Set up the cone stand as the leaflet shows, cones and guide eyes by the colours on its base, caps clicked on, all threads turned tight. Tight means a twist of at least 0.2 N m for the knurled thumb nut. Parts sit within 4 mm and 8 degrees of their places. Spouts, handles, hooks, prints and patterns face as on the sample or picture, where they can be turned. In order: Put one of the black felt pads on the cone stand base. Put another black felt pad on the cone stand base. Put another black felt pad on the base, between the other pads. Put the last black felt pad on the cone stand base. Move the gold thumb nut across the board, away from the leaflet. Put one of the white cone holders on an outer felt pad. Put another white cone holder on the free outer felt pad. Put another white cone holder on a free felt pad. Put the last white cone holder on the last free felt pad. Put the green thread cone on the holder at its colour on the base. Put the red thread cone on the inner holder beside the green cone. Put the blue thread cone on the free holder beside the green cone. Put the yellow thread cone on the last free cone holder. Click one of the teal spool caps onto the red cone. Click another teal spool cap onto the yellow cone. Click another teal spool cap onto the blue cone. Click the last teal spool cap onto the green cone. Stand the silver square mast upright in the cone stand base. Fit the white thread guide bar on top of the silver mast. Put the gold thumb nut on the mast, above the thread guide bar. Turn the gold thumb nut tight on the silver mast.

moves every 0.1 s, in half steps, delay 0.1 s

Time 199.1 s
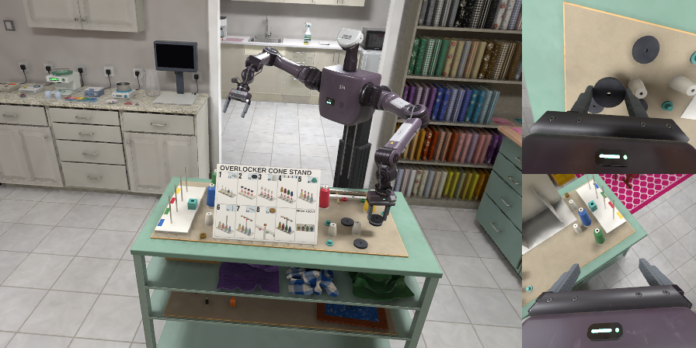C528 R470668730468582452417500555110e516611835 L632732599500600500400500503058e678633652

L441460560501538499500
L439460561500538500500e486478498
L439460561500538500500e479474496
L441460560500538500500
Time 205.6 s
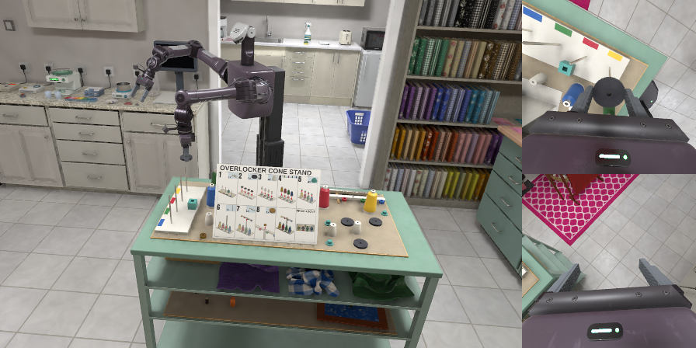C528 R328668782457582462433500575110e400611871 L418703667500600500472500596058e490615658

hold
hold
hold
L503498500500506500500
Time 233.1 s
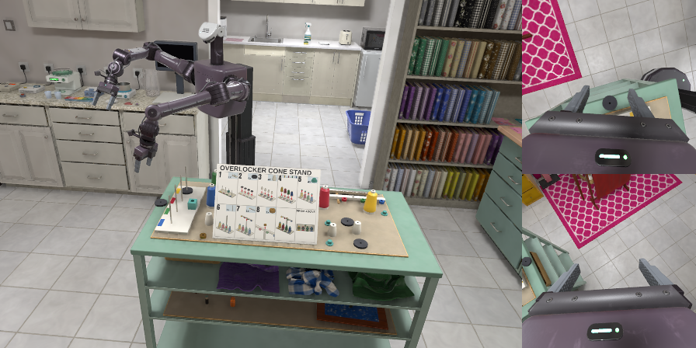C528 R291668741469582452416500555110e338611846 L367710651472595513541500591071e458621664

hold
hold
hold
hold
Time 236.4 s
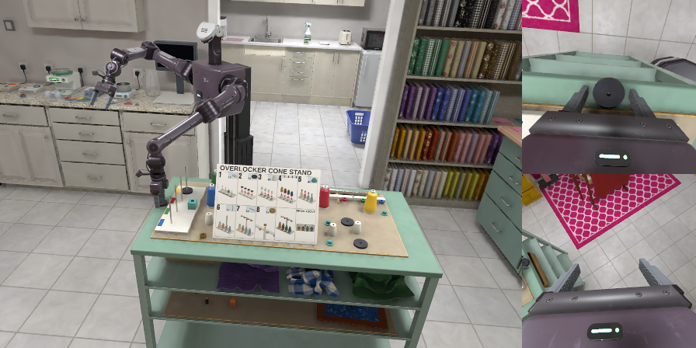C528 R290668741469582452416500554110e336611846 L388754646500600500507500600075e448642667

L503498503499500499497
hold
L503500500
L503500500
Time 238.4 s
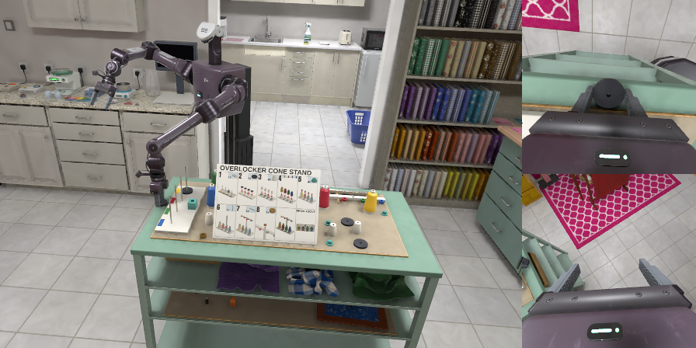C528 R291668741469582452416500554110e336611846 L388754646500600500506500600056e447642667

L504466501
L510440496500500500497
L515420487
L523410478
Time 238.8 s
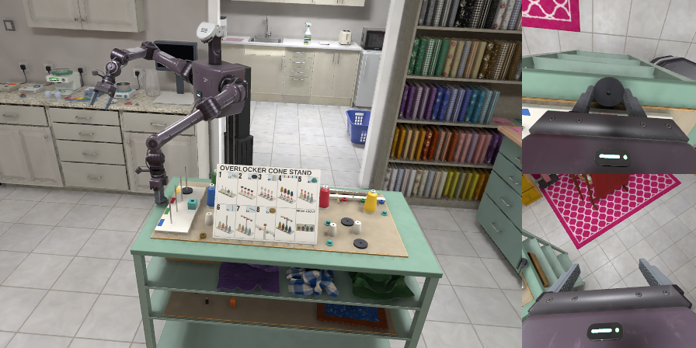C528 R290668741469582452416500554110e336611846 L389742645500600500506500600054e452635665

L532408472
L535408469e535446495
L535410469
L535414469500500500500
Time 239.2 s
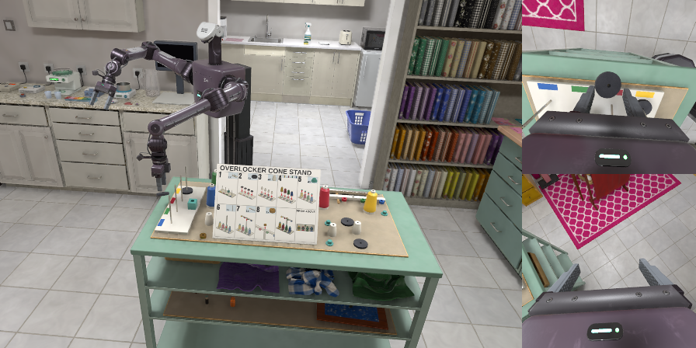C528 R291668741469582452416500554110e336611846 L396722638500600500507500600052e461623663

L524448481
L510484496
hold
hold
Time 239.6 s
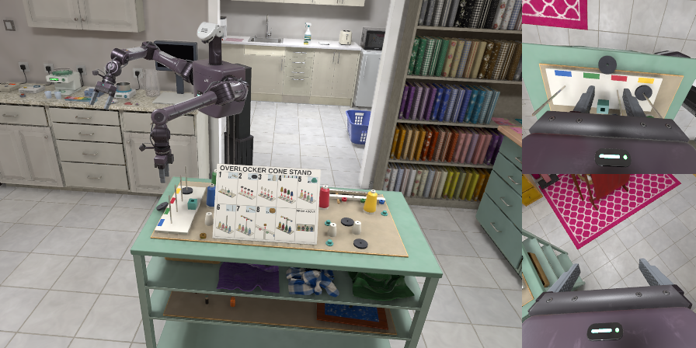C528 R291668741468582452416500554110e336611846 L399715636500600500507500600052e464620663

hold
L503498503
L503498503500500500523
L494508500500500497500
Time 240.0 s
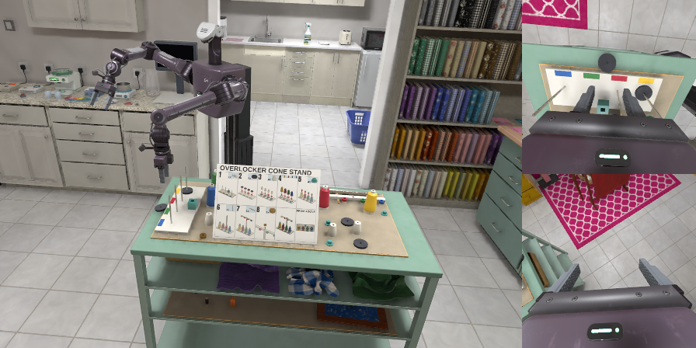C528 R291668741469582452416500554110e336611846 L399716636500600500507500600052e464620663

L484522499498500493500
L474544498498500487500
L467566497500500483500
L469582498498500484500
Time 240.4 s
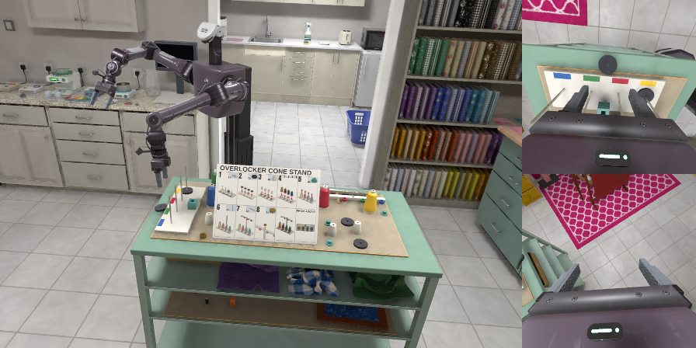C528 R291668741468582452416500555110e336611845 L395723635508600500507500600075e449626667

L479588499498500487500
L493584499498500493500
L504574498498500496500
L510554498e475560526
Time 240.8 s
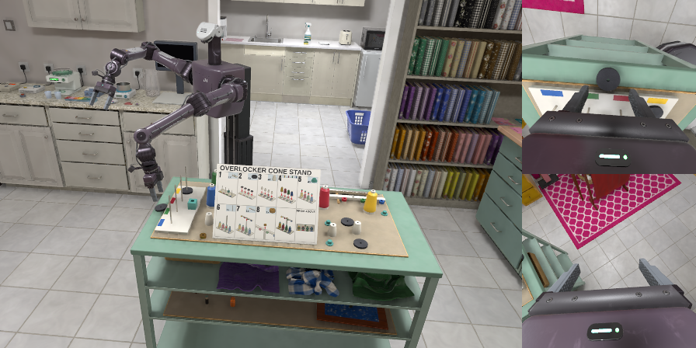C528 R290668741469582452416500555110e336611846 L390742634517599499506500600075e434641674

L507530501
L507512501
hold
hold
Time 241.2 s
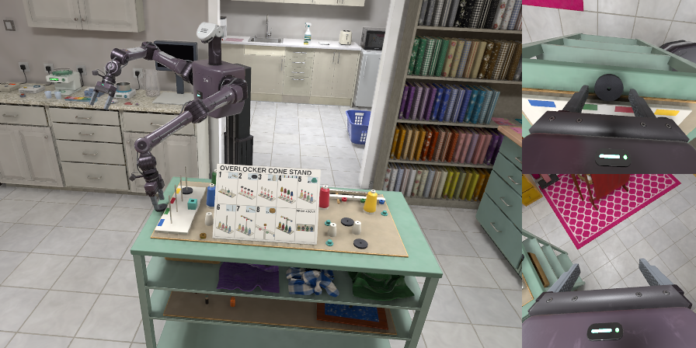C528 R290668741468582452416500554110e337611846 L391748634517599499506500600075e434646675

hold
hold
L506498503
L507498504
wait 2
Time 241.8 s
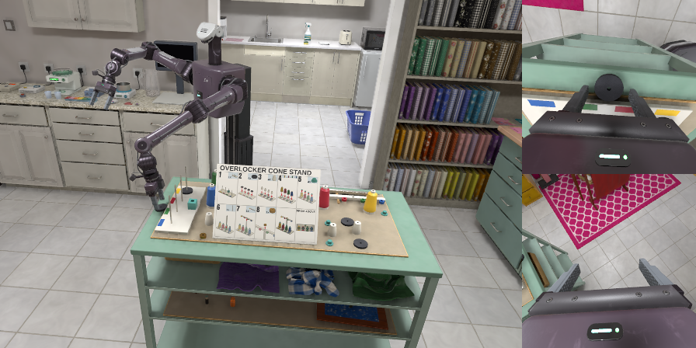C528 R290668741469582452416500554110e336611846 L391748634517599499506500600075e434645675

hold
L506504503
L506512503
L507516501
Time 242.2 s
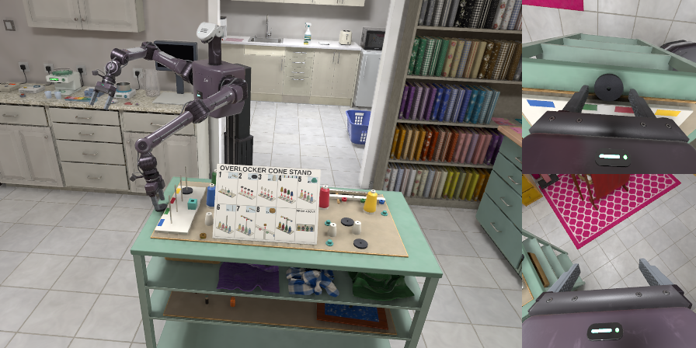C528 R290668741469582452416500554110e336611846 L392750634517599499506500600075e434646675

L507516501
L507514501
L509514503e490526513
Le492522512
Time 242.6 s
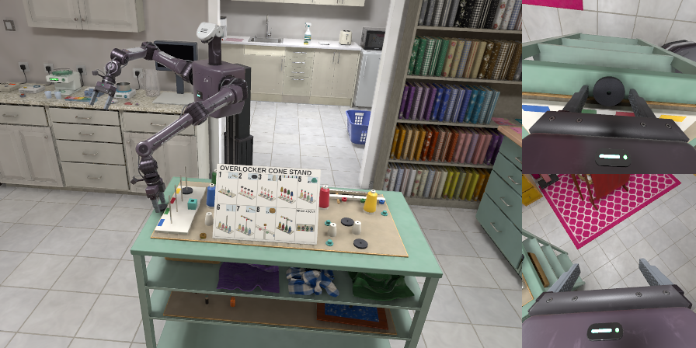C528 R290668741469582452416500554110e336611846 L392753634517599499506500600075e433650676

hold
L504498504
L504498504500500500497
hold
L506498503
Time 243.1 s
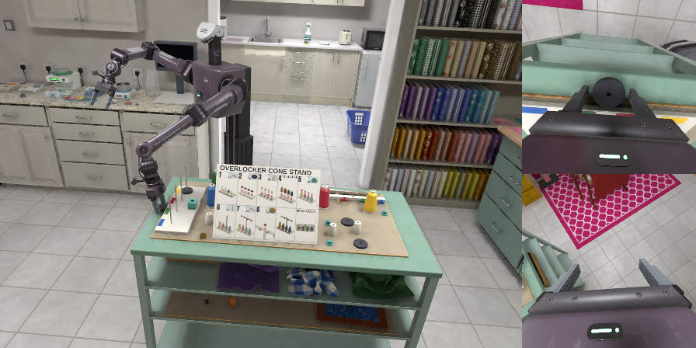C528 R290668741469582452416500554110e336611846 L392754634517599499506500600075e433650677

L506498503500500500496
L506498503500500500497
hold
L506498503500500500497
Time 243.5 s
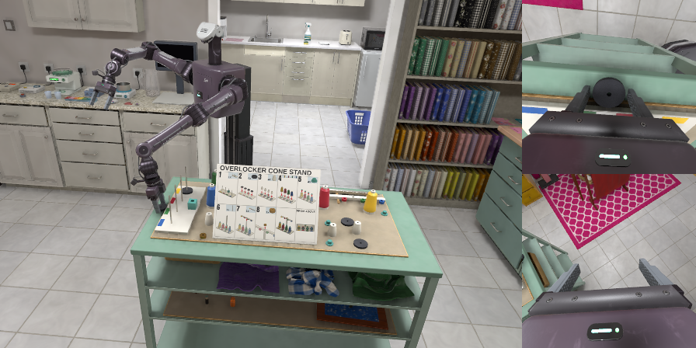C528 R290668741469582452416500554110e336611846 L392754634517598499506500600069e433651677

hold
L506498503500500500497
hold
L504498504499500501497
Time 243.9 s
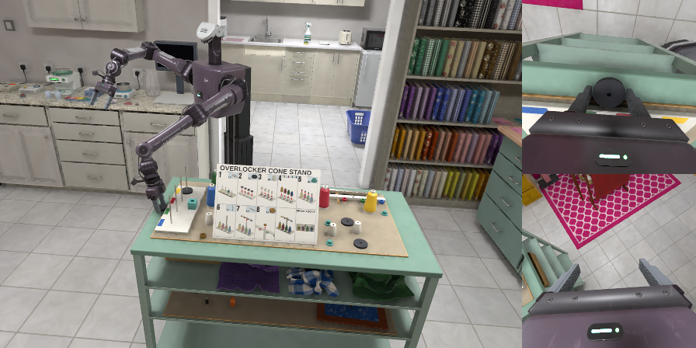C528 R290668741469582452416500554110e336611846 L392754634517598499506500600063e433651677

hold
L506498503500500500497
L506498503
hold
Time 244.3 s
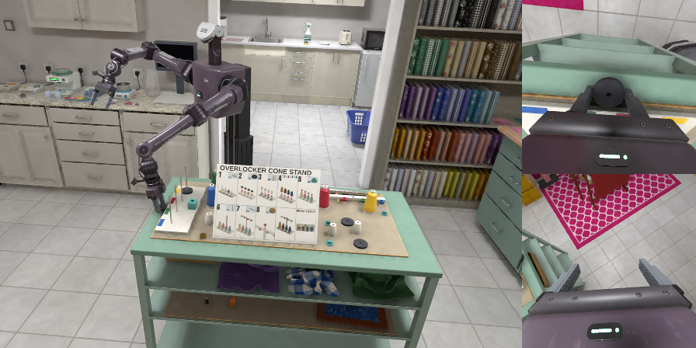C528 R291668741469582452416500554110e336611846 L392754634517599499506500600059e433650676

hold
L506484503
L506464503
L507438501497500503500
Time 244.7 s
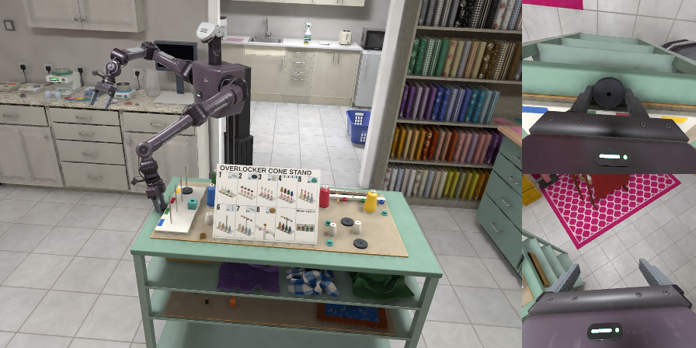C528 R290668741469582452416500554110e336611846 L392750634517598499506500600059e435647675

L511418497496500507500
L520410488490502513500
L526410481484502520500
L528410479481502526500
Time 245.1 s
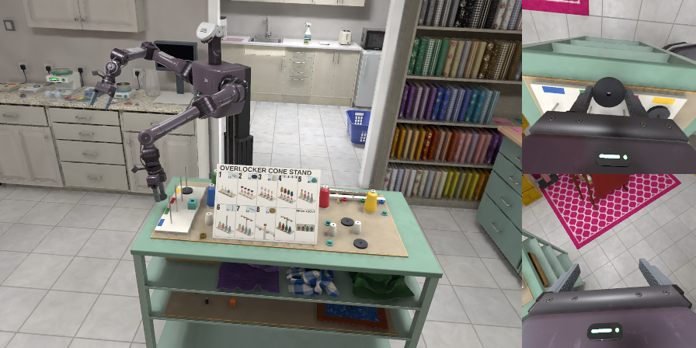C528 R290668741469582452416500554110e337611846 L395732631507599490507510599059e454632664

L528410479479504527500
L526410478478506526500
L526414478481508526500
L528434482492512517500
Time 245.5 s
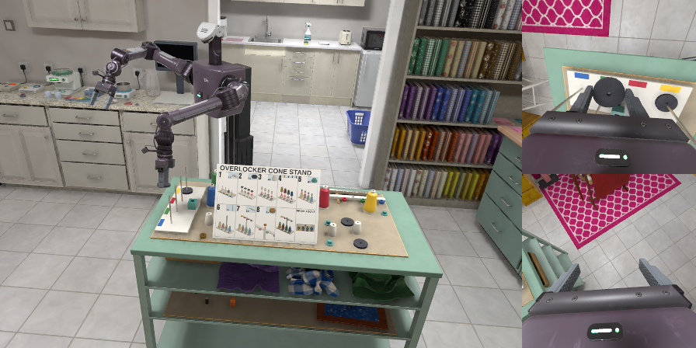C528 R291668741468582452416500554110e336611846 L400714627489596476507525597059e480624661

L532456484504516504500
L534466485515516490500
L535470486522512482500
L537482491526508478500
